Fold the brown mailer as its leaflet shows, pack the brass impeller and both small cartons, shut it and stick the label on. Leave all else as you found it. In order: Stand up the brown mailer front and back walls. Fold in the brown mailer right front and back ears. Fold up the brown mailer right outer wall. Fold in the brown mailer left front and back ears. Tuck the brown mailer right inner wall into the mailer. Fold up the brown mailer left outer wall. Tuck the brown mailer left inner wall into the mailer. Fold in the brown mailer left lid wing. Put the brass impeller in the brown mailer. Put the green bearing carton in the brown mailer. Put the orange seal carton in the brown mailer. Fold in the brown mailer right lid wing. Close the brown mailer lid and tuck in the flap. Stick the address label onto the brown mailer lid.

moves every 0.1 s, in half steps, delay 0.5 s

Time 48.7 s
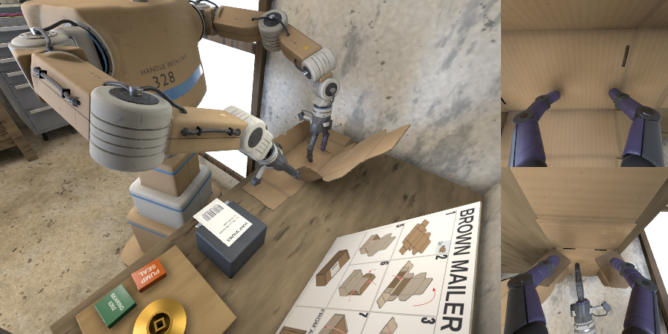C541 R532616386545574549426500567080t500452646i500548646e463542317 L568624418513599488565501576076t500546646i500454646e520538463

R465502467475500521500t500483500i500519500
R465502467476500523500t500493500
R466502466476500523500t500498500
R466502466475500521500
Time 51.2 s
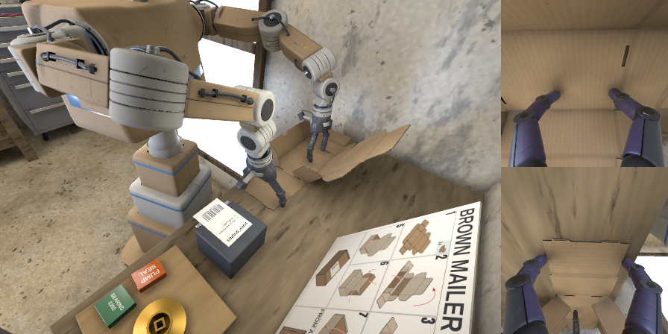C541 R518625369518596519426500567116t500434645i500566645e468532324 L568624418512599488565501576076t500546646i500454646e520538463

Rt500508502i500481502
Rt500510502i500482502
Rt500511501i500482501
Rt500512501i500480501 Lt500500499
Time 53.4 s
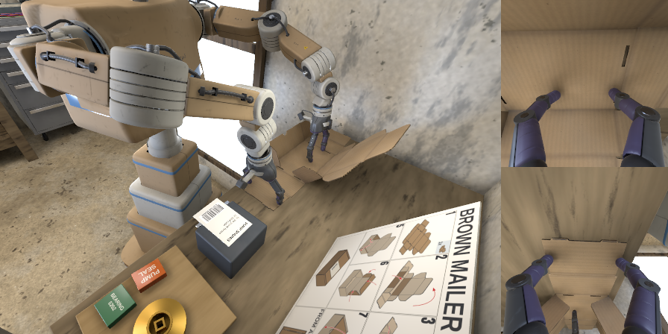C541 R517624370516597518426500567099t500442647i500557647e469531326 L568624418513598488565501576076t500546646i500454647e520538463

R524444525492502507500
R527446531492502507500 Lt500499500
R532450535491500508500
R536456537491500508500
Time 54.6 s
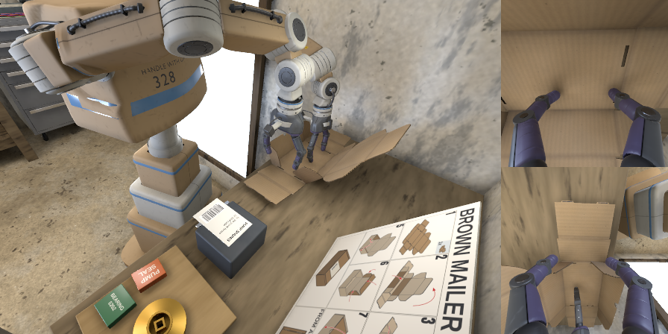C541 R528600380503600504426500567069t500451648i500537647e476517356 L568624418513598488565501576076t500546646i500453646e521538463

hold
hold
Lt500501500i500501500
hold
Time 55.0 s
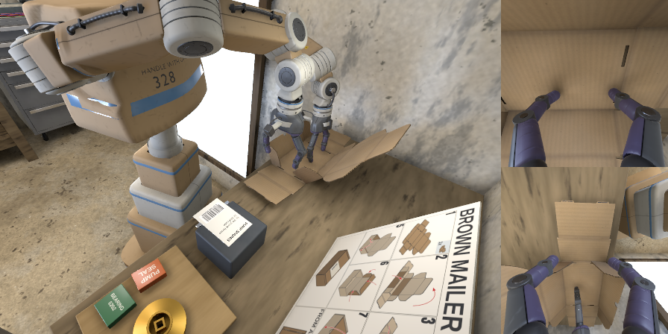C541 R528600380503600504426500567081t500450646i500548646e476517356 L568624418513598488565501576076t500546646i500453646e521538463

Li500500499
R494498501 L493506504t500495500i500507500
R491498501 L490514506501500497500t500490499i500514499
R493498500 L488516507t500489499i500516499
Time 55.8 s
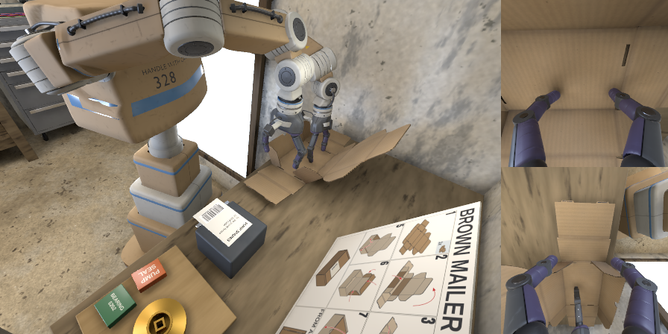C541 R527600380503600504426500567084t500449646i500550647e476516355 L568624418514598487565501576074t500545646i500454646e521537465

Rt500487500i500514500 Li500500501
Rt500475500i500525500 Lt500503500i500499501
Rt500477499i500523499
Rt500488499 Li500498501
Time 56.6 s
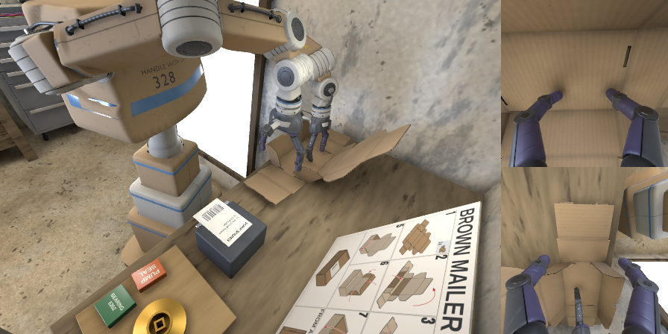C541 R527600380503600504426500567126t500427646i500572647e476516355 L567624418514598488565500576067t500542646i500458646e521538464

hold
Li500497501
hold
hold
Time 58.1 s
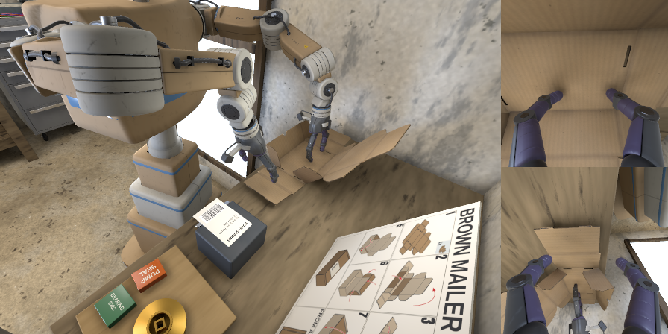C541 R509609374533591525434503575096t500442646i500554647e458527314 L567624418514598488565500576068t500542646i500458645e521538464

R492544507t500508500i500495500
R510532517t500508500i500496500
R521514527t500508500
R523490528500498500500t500502500i500495499
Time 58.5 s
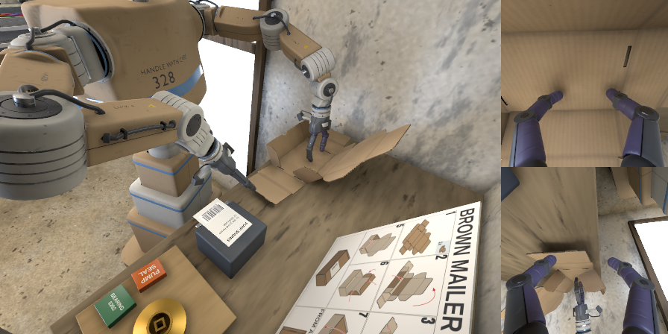C541 R498616372550578537441501580075t500450646i500542647e439542300 L567624418514598488565500576068t500542646i500458645e521538464

R521468525500496500500t500512498i500480495 L495516507
R522452522500492500500t500505499i500494499
R525440520500486500500t500502500i500505501
R533440518500480500500
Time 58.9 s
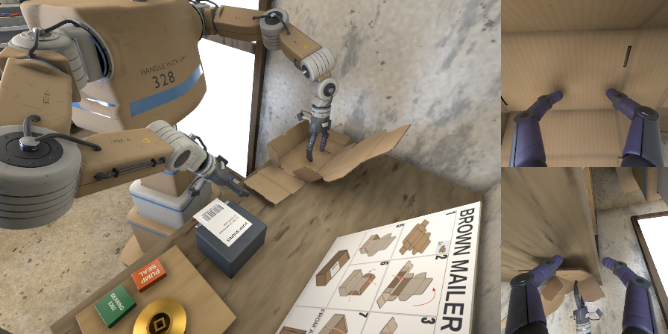C541 R499623375552577537442500581059t500460646i500536647e441549301 L567624418514598488565500576068t500542646i500458645e521538464

R540444516500476500500i500508501
R544448516500474500500e524462518
R549454516500474500500t500499501e526464522
R554472517500484500500
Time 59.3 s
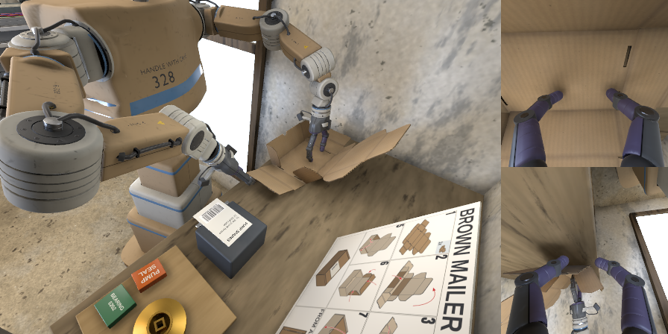C541 R504614379550577541436500577044t500467645i500527645e446543303 L567624418514598488565500576068t500542646i500458645e521538464

R559492519
R564502518499502498500t500499500
R564512518499504498500
R561520525500506500500
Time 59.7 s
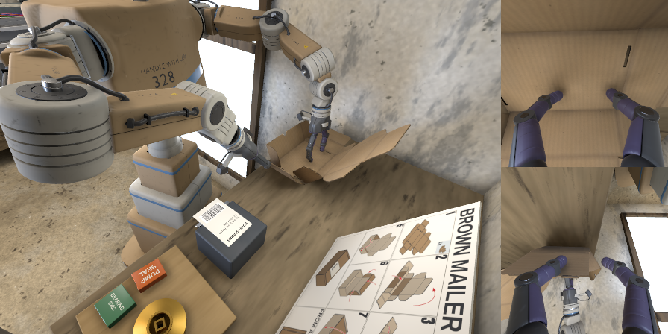C541 R514603383541576550423500564054t500464646i500535646e451534307 L567624418514598488565500576068t500542646i500458645e521538464

R553526532500508500500
R550526538499508498500
R544524539499506498500
R526514529
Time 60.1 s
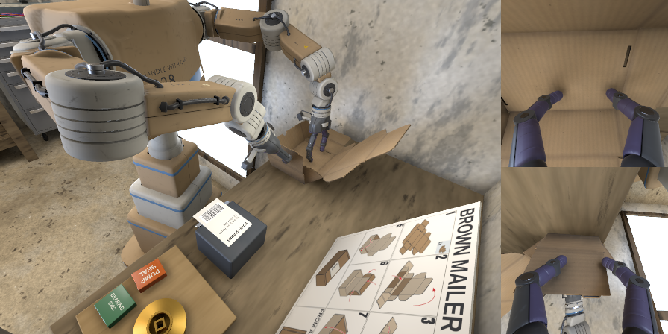C541 R527604386540577550422500563054t500464647i500535646e460535315 L567624418514598488565500576068t500542646i500458645e521538465

hold
hold
Rt500500499i500500501
R496498498t500505500i500496501
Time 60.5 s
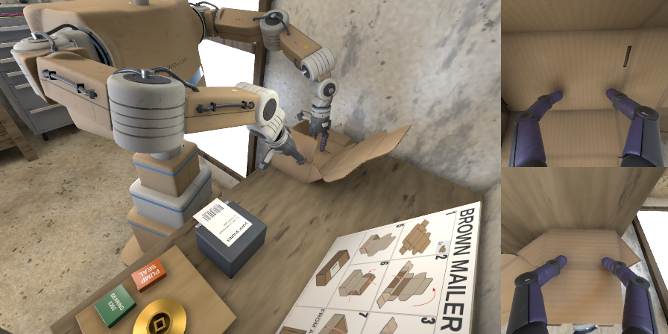C541 R539610393542577548426500567054t500464646i500535646e469540325 L567624418514598488565500576068t500542646i500458645e521538465

R473484474494500506500
R451468448487500510500i500495500
R441452439480500517500t500501500i500499500
R443444443475500524500t500513497i500481495
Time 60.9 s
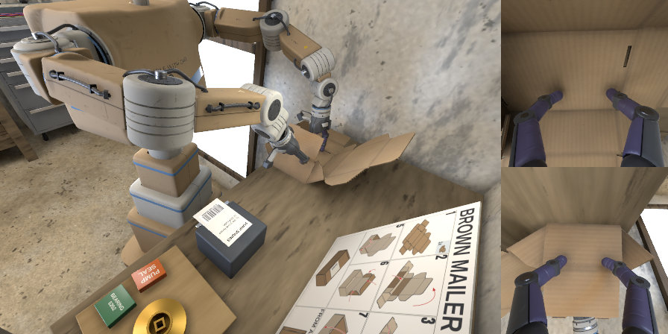C541 R539610394543577548426500567054t500464646i500535646e470540326 L567624418514598488565500576068t500542646i500458645e521538465

R451444452473500525500t500525492i500465487
R458446460475502524500t500529489i500460482
R468458473489514518500t500491503i500512504
R477470484504526511500t500481506i500525509
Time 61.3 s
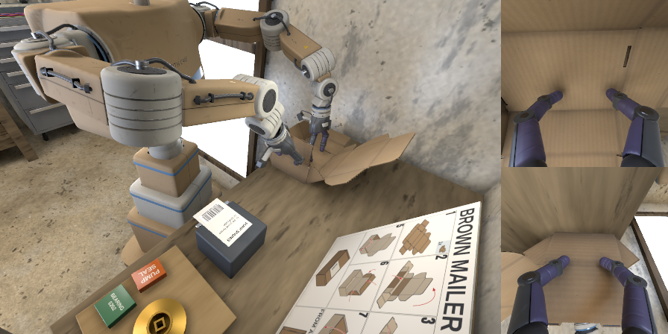C541 R531604385537583541426500567045t500469646i500531647e465532321 L567624418514598488565500576068t500542646i500458645e521538465

R482480489510530508500
R489486497513532506500e487498486
R494490501512532505500
R494490501512532505500
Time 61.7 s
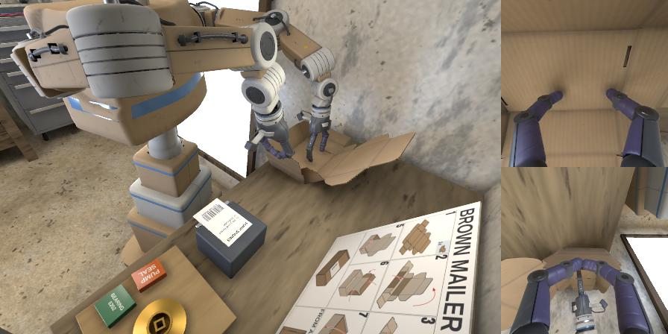C541 R522594375525593527429499571000t500489641i500503638e463520323 L567624418514598488565500576068t500542646i500458645e521538465

R492490502514532504500
R492490502514532504500
R494490501514532504500
R493488504514532504500
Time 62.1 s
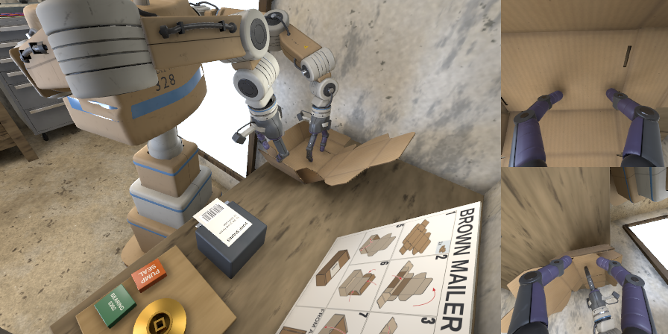C541 R520591374528592529449489585039t500471646i500527646e460519319 L567624418514598488565500576068t500542646i500458645e521538465

R492488502512532505500
R492490502512532505500
R494492501514532504500
R493490504514532504500
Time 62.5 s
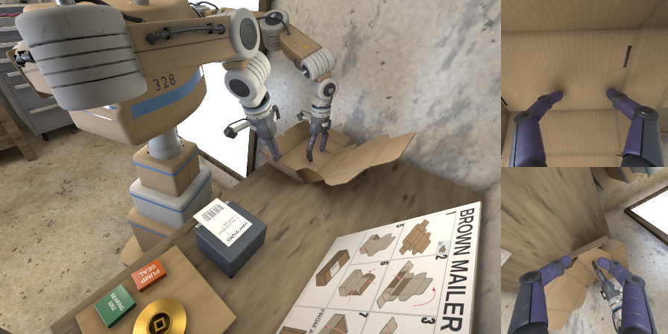C541 R518589374532589531471478593040t500471646i500528646e457521315 L567624418514598488565500576068t500542646i500458645e521538465

R493490504514532504500
R495490503514532504500
R492490502512532505500
R492488502512532505500
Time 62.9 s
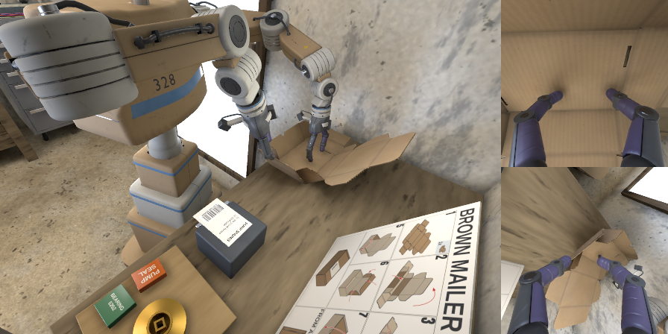C541 R517587374538587531496468595040t500471646i500528646e455522313 L567624418514598488565500576068t500542646i500458645e521538465

R495488503514532504500e494494497
R495490503514532504500
R492490502512532505500
R492490502512532505500
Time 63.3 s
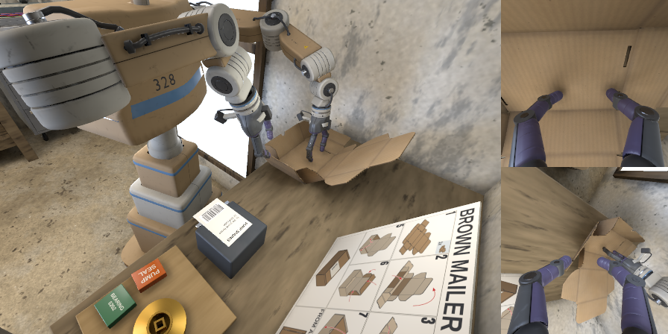C541 R516585374542586530521459589040t500471646i500528646e453523311 L567624418514598488565500576068t500542646i500458645e521538465

R493490504514532504500
R493490504514530504500
R495492503508518502500
R499496503501506502500
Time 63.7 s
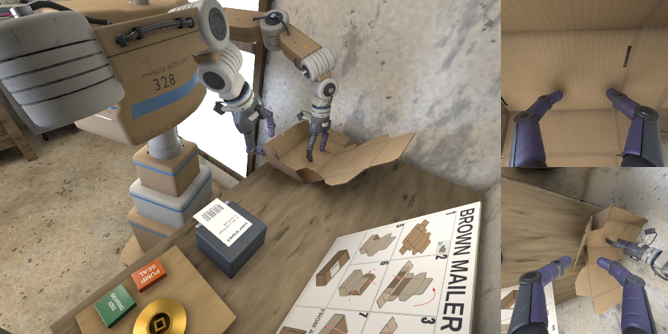C541 R515583373547584527543451576040t500471646i500528646e452522311 L567624418514598488565500576068t500542646i500458645e521538465

hold
hold
hold
hold
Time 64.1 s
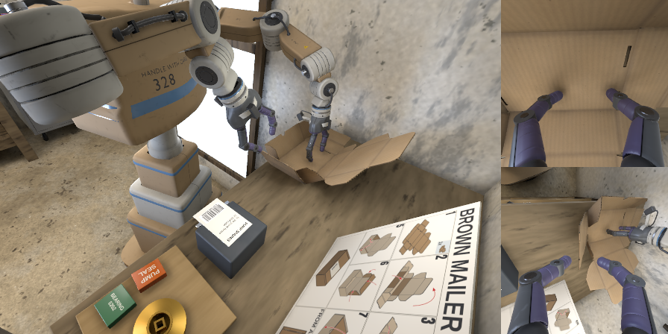C541 R514582374550583525558446561040t500471646i500528646e452521311 L567624418514598488565500576068t500542646i500458645e521538465

hold
R499498505
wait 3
R500496504 L494516510 B500500499
R504496507500498500500 L496516516500498500500 B500500496
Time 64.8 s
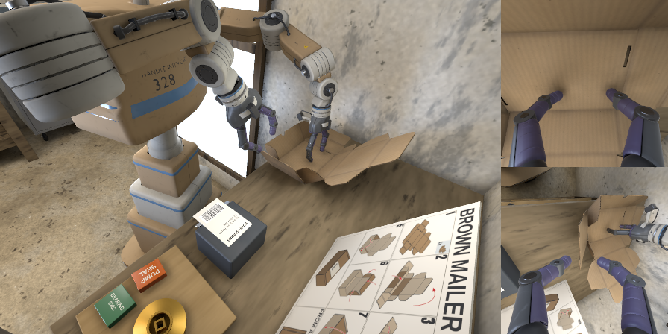C541 R514582374550583524559447561040t500471646i500528646e452521311 L567624418514598488565500576068t500542646i500458645e521538465

R509498511500496500500 L497516523500496500500 B499501492
R511498515500496500500 L500516528501496502500 B498501488
R511498519500494500500 L501516534503494501500 B498501485
R516498519500492500500 L502516538503492501500 B498501483
R519498521500492500500 L502516543501492502500 B498501481
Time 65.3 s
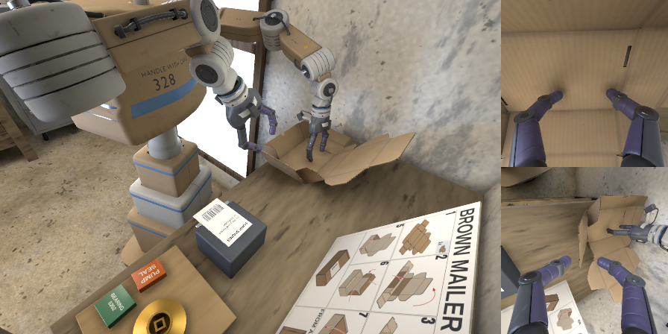C541 R514582374550583524559447561040t500471646i500528646e452521312 L567624418514598488565500576068t500542646i500458645e522538465

R519498524499492498500 L502516543501492502500 B498502480
R518498522499492498500 L502516543501492502500 B498502480
R517498520500494500500 L503516540501492502500 B498501481
R516498519500494500500 L501516537501494502500 B498501482
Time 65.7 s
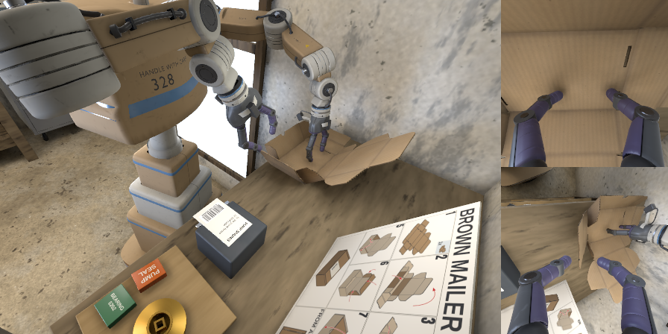C541 R513582374549583525559447561040t500471646i500528646e449521313 L567624418514598488565500576068t500543646i500458645e525537467

R514496515500494500500 L500516532501496502500 B498501485
R510496513 L501516525501496502500 B499501489
R505498509499498498500 L498516517 B499501493
L497516511
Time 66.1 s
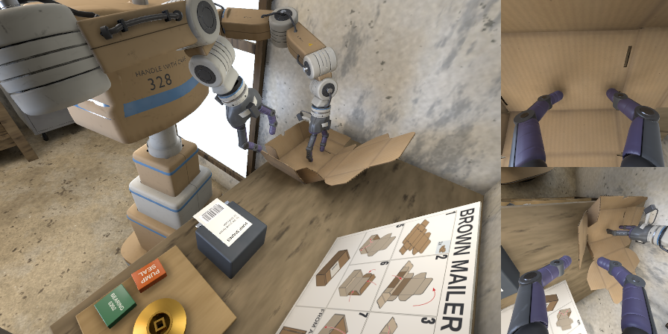C541 R514582374550583524558447562040t500471646i500528646e445522316 L567624418514598488565500576068t500543646i500458645e530536469

R499498503
hold
hold
R505532504500498500500t500503500i500496500 L499498503500500500500
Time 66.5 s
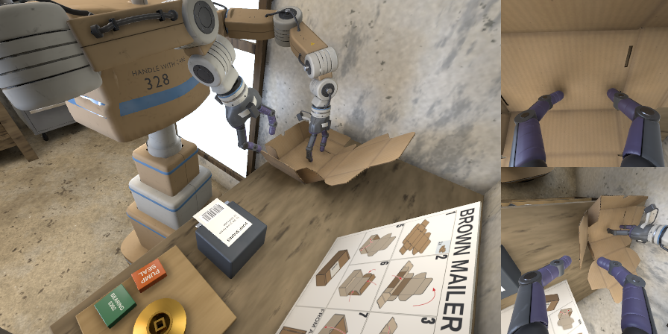C541 R513582374550583524559447561040t500471646i500528646e443522318 L567624417514598488565500576068t500544646i500459645e532536470

R511562507t500513497i500482495
R515562514t500505499i500493499
R515548521t500516495i500478492 Lt500501500i500497501
R518542527502500499500t500496502i500507503 Li500496501
R517536525
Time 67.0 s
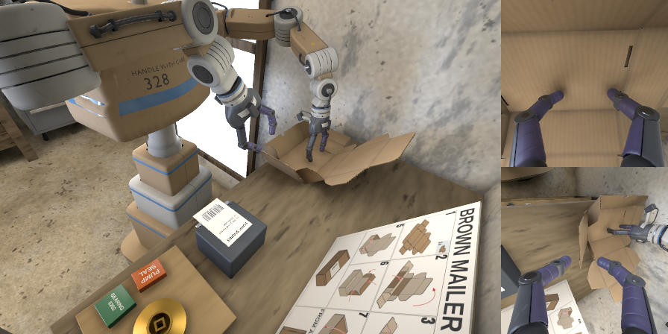C541 R514582374550583524558447561040t500471646i500528646e443524318 L567624417513598488565500576068t500544646i500459645e532535470

R511522515 Li500495501
Rt500496501
R497498502 L496500500
Li500495500
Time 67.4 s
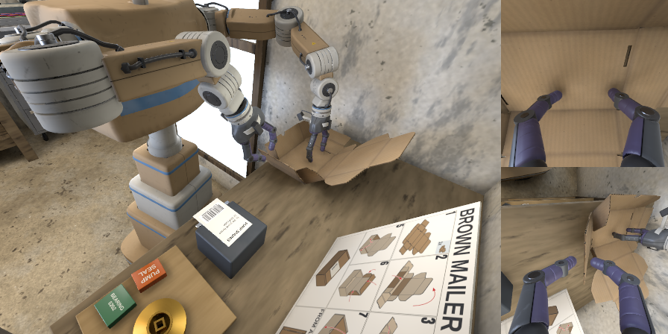C541 R518596377550583525558447562011t500484643i500512642e448532321 L567623418513598488565500576073t500546646i500457646e532535470

Li500494500
hold
R497498499
R496496498
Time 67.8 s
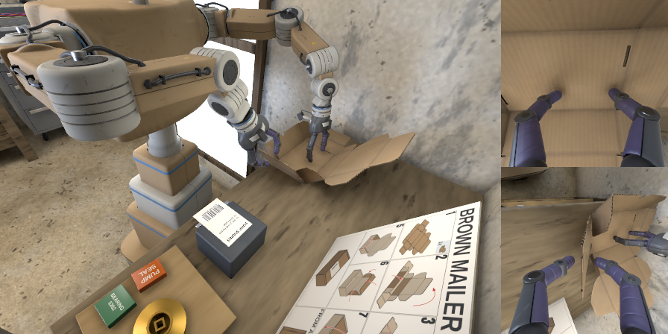C541 R520600380550583525558447562031t500476646i500523647e450534322 L567623418513598488565501576074t500546646i500456647e532535470

hold
Li500495500
hold
hold
L497496502500500500500
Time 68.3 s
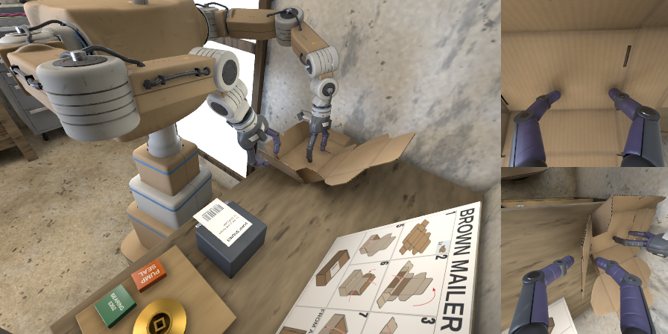C541 R520600380550583525558447562031t500475646i500523647e450534322 L567623418513598488565501576076t500546646i500454647e532535470

hold
Li500500499
Li500503500
Rt500505500i500495500 Lt500502500i500502500
hold
Rt500505500i500494500
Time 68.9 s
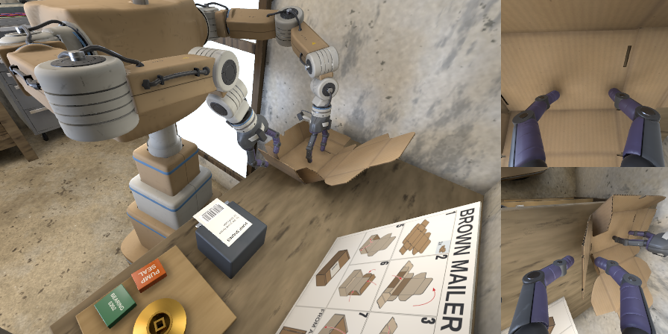C541 R520600380550583525558447562031t500475646i500523647e450534322 L567623418513598488565501576080t500546646i500450647e532535471

Rt500505500i500494500
Rt500505500i500494500
Rt500505500i500494500
Rt500505500i500494500
Rt500505500i500494500
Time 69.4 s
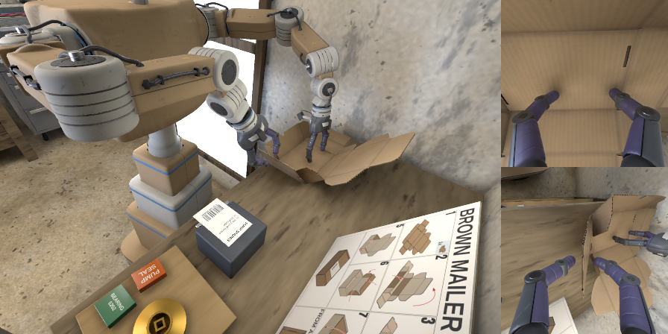C541 R520600380550583525558447562023t500480646i500520647e450534322 L567623418513598488565501576079t500548646i500452646e532535471

Rt500505500i500494500
Rt500505500i500494500
Rt500505500i500495500
Rt500503498i500494497
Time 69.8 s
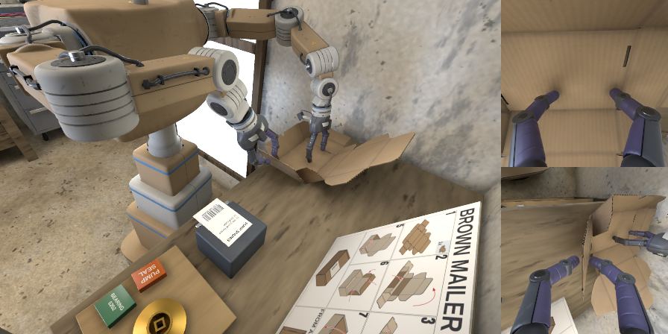C541 R520600380550583525558447562011t500485646i500513647e450534322 L567623418513598488565501576080t500548646i500452646e532535471

Rt500515492i500477487
Rt500525484i500463473 L498498501
Rt500529481i500459468 L498482501
Ri500460469 L496442500
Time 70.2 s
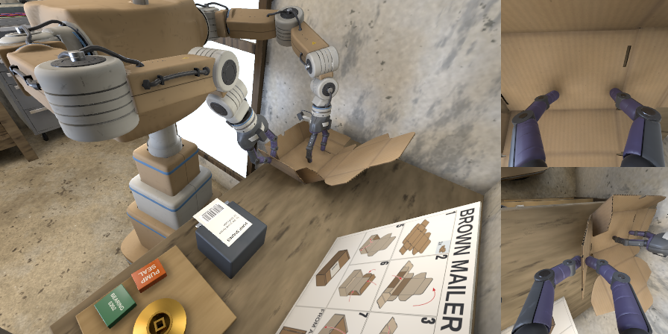C541 R520600380550583525558447562000t500491647i500508648e450534322 L567623418513598488565501576080t500548646i500452646e532535471

L496406500
L496394500
R490498492 L495402503502502499500
R475498473 L493420504500506500500
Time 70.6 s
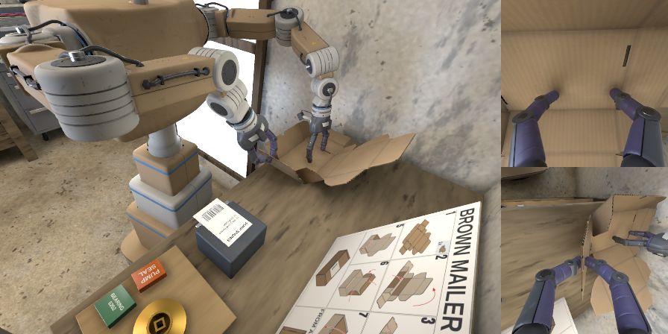C541 R520600380550583525558447562000t500493645i500505646e450534322 L567622418513598488565501576080t500548646i500452646e532535471

R461498458 L493440504498514501500e488464500
R456498452500498500500 L491462505498524501500e492472507
R454498453 L490484506497532499500
R457498453 L489494509496534500500
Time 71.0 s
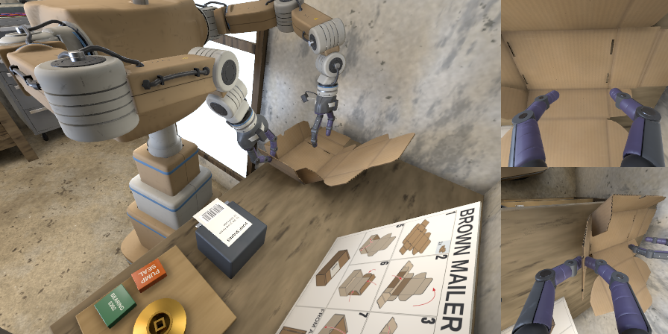C541 R519600379550583525558447562000t500493645i500505646e449534321 L567601418514598488566500575080t500548646i500452646e530522472

R457498453498498501500 L489498509496536500500
R457498453 L489500509496536500500
R457498453 L489500509496536500500
R457498453501498502500 L489500509496536500500
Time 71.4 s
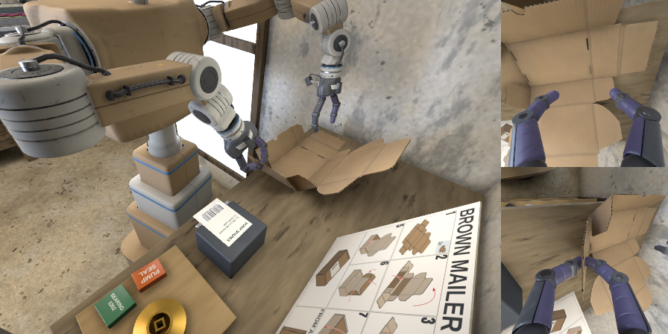C541 R510600369550583526557446562000t500493645i500505646e439535312 L566593418511598484578501563080t500548646i500452646e529516476

R457498453 L489500509496534500500
R456498452e438498481 L491500508496534500500
R463498461 L490498506496534500500
R482498481 L489498509495536499500
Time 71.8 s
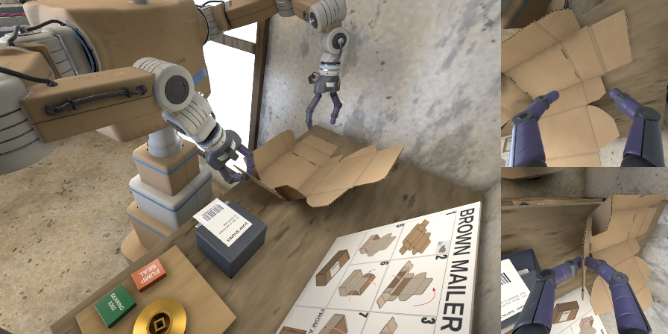C541 R501600358550583525557447563000t500493645i500505646e426536305 L564593419506597478592503539080t500548646i500452646e530516481

L491500508495536499500
L492500510496536500500
L492498510496534500500
L491498508496534500500
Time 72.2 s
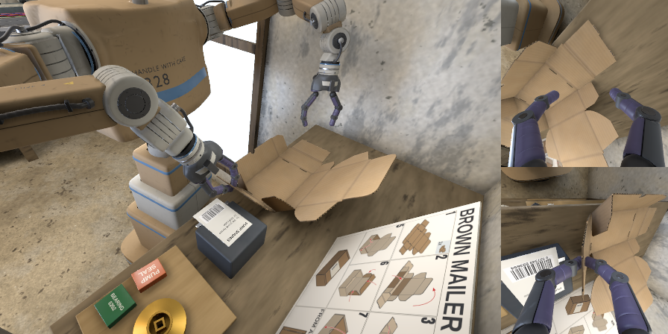C541 R492600347549583526556446563000t500493645i500505646e412537300 L561593420500597475599504513080t500548646i500452646e531516484

L489500509496536500500
L488500507496536500500
L489500509496536500500
L491500508496534500500
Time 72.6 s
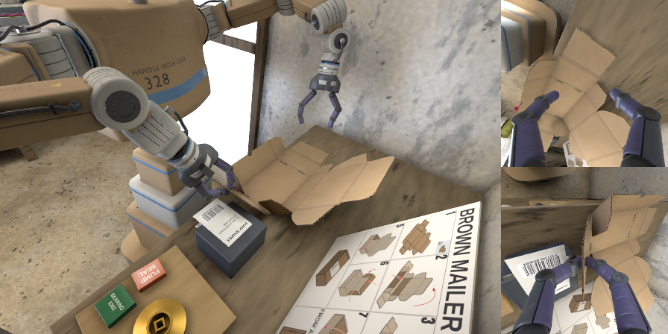C541 R492600347549583526556447563000t500493645i500505646e412537300 L559594422492596472598503482080t500548646i500452646e531516486

L491498508496534500500
L490498506496536500500
L491500505496530500500
L494498506497516499500
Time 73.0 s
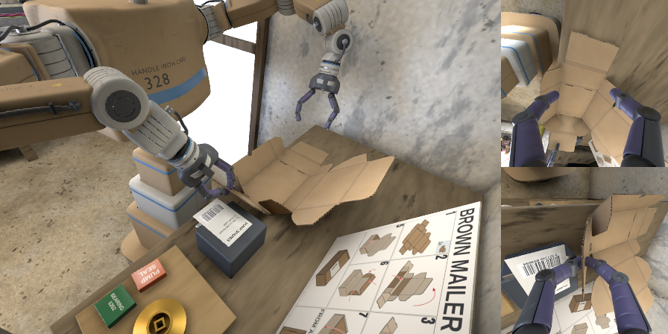C541 R492600347549583526556447563000t500493645i500505646e412537300 L557594423485595472591502459080t500548646i500452646e531515486

hold
hold
hold
hold
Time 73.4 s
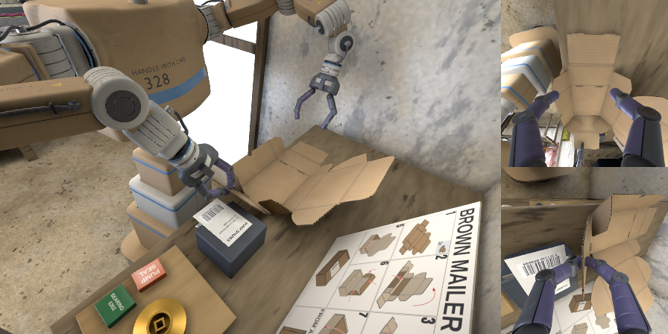C541 R492600347549583526556447563000t500493645i500505646e412537300 L556594424478594474578501437080t500548646i500452646e530515483

hold
L497500502
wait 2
Rt500524485i500465475
Rt500511495i500483492 L498498504
Rt500499500i500501500
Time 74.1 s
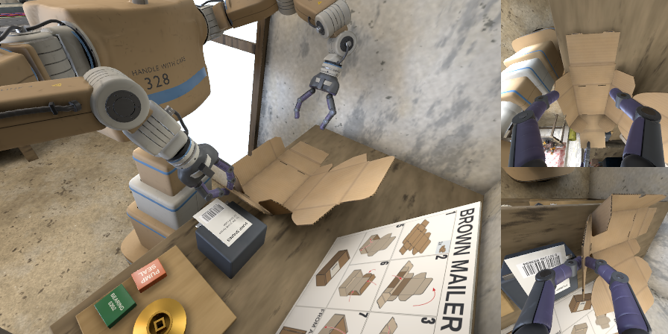C541 R492600347549583526556447563000t500493645i500505646e412537300 L555594424478594474576500436080t500548646i500452646e530515484

Rt500497500i500503500
Rt500496500i500504500
Rt500486500i500516500
Rt500476500i500524500
Rt500483500i500520500
Ri500511500
Rt500499500
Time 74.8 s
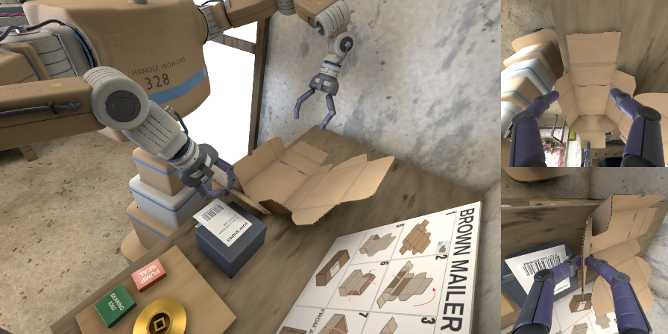C541 R492600347549583526557447563002t500489645i500508646e412537300 L555595424478594474577500436080t500548646i500452646e530515484

R498496501
R490474492498498501500
R478446478
R473434474 L497496502
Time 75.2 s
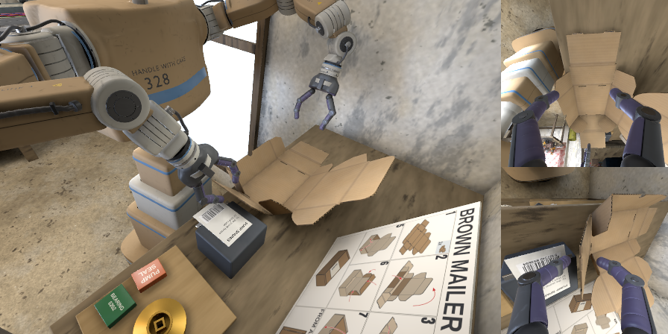C541 R492600347549583526557447563043t500469646i500529646e412537300 L555595424478594474577500436080t500548646i500452646e530515484

R477436476497500502500
R495448491489498509500
R517458509480496517500 L498500504
R533466520473496521500e599428542 L491516505494506506500
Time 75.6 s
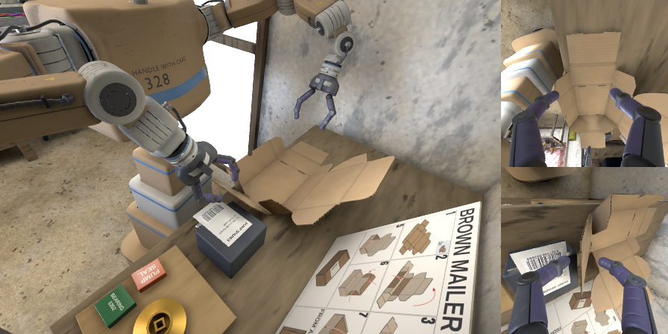C541 R490595344549583526556447564044t500469646i500530646e409534300 L556595424478594474576500436080t500548646i500452646e530515484

R539472528471496522500e605418561 L481536507487512514500
R543480535468496521500e606418579 L473546509484516516500
R544488539470496520500e602424596 L472546507482518517500
R548504546475498517500e591438604 L472548507482518517500
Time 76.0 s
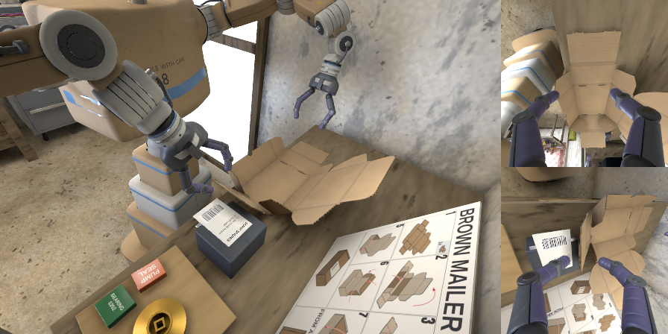C541 R489584341543588520558456568044t500469646i500530646e412526302 L555594424478594474577500436080t500548646i500452646e530515484

R554520552484502509500e581466599 L474546506482516517500
R558534559488502507500e583498595 L480530505488510512500
R558544563491502508500e584524592 L492508502
R553552559491502505500e576536590
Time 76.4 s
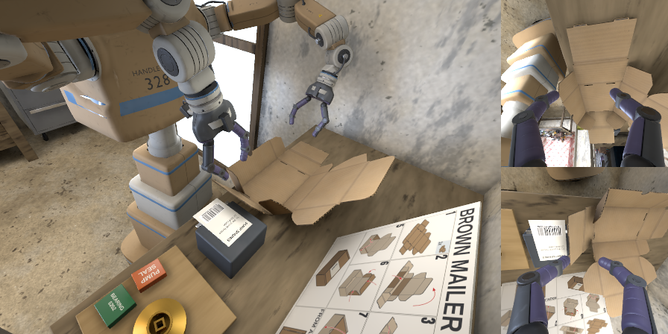C541 R498580348528596500561482578044t500469646i500530646e434508319 L550604425464587467568501427080t500548646i500452646e534523487

R546560552491502505500 L495496499500500500500
R531570537
R516580523
R505584509501500497500
